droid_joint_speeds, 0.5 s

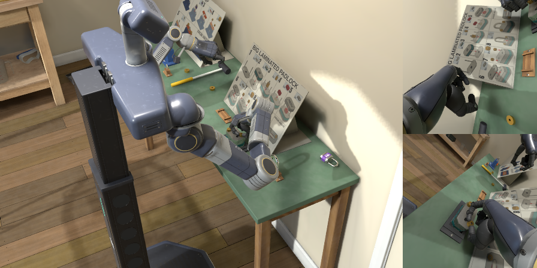R joints 16 50 -75 78 73 -65 -45, 428 74 57, 0 0 -100, -9 100 0, 0, tips 10 36 107, 25 56 109, 6 45 70, -10 42 62, -22 40 56. L joints 81 39 -47 92 72 -76 -75, 495 426 183, 49 13 -86, -64 73 -25, 14, tips 17 -26 106, 17 -68 108, 7 -43 74, -10 -40 66, -22 -39 59. Torso joints 661. Base. Camera -298 -1254 1346, 30 71 -64, 90 -42 -5

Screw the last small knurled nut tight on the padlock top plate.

[0.00, 0.00, 0.00, 0.00, 0.00, 0.00, 0.00, 1.00, 0.011, -0.002, -0.003, -0.004, 0.003, -0.001, 0.000, 0.000, 0.000, 0.000, 0.000, 0.000, 0.000, 0.000, 0.000, 0.00, 0.00, 0.00, 0.00, 0.00, 0.00, 0.00, 0.85, 0.000, 0.000, 0.000, 0.000, 0.000, 0.000, 0.000, 0.000, 0.000, 0.000, 0.000, 0.000, 0.000, 0.000, 0.000, 0.000, 0.000, 0.000, 0.000]
